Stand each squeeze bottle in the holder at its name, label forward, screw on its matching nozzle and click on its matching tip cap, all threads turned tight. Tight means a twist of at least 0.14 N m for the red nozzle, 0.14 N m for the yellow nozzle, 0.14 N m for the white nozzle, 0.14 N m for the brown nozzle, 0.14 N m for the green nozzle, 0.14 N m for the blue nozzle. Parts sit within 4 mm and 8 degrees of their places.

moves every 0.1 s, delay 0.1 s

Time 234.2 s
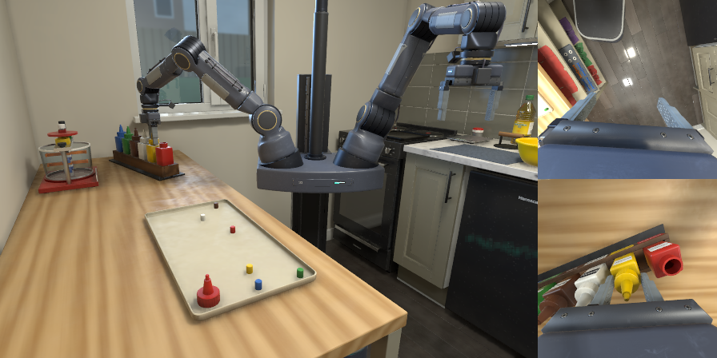C517 R377565600500600500550500414048e432478551 L621524462500600500600500499110e624456540

R501499501500441500500
R501499501500441500500
R501499500500440500500
R501500500500440500500
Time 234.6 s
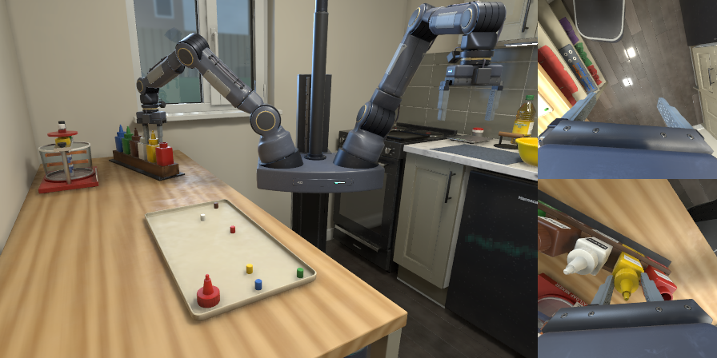C517 R377564600500600500600500491048e434476556 L621524462500600500600500499110e624456540

R500500501500441500500
R500499501499448500500e502498505
R501499501499470500500
R501499500
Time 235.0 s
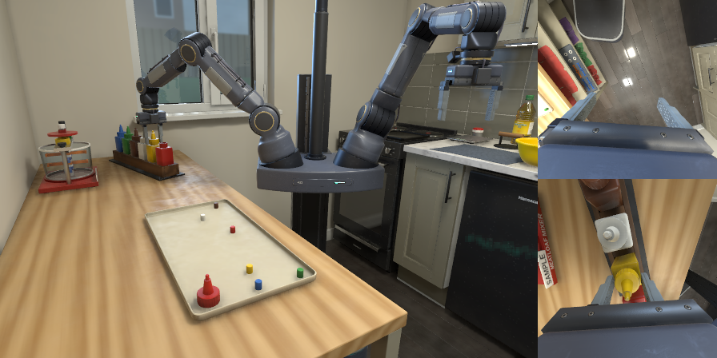C517 R377565600501600501580499560048e435474559 L621524462500600500600500499110e624456540

hold
hold
R501499501500501501483
R501500501500504501500
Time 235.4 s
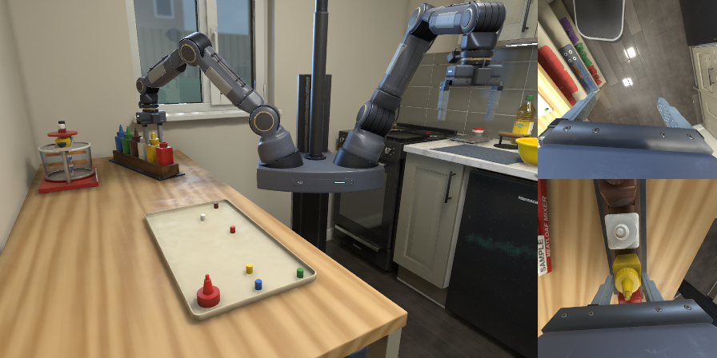C517 R377564600501600500569500572048e435474559 L621524462500600500600500499110e624456540

R501500500500522500500
R501500500500542500500
R501499500500554500500
R501499501500555500500
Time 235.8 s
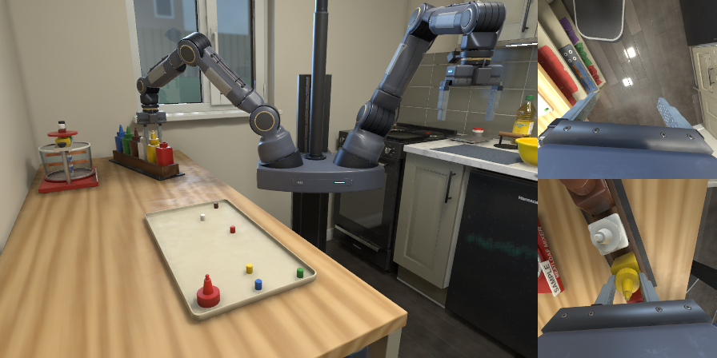C517 R377565600500600500592500540040e435474558 L621524462500600500600500499110e624456540

R501500501500555500500
R501500501500555500500
R501500501500556499500
R501500501500556499500e494508489
